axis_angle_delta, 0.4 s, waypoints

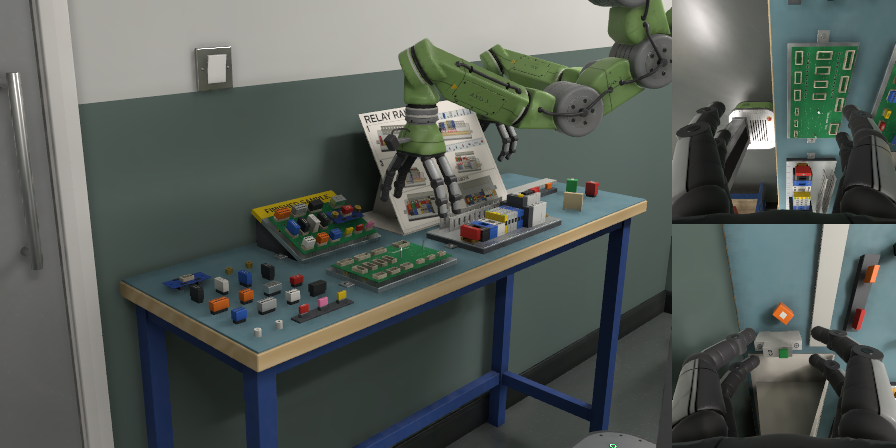R 598 -172 104, -1 -1 -100, -100 -3 1, 61, tips 18 -39 147, 18 39 147, -18 38 146, -18 -39 147. L 280 518 163, 0 0 -100, 100 -4 0, 126, tips 18 74 147, 18 -74 147, -18 -74 147, -18 74 147. Base. Camera -622 1595 545, 69 -66 -29, -69 -72 -1

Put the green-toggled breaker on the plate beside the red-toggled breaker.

right position: 1.1 0.9 -0.7; rotation: 0.38 -0.92 -0.12 0.7; gripper: 6.2; thumb: 0.0 0.0 0.0; index: 0.0 0.0 0.0; middle: 0.0 0.0 0.0; ring: 0.0 0.0 0.0
left position: 0.0 0.0 0.0; rotation: -0.29 0.92 -0.26 0.4
base: 0.0 -0.1 0.0
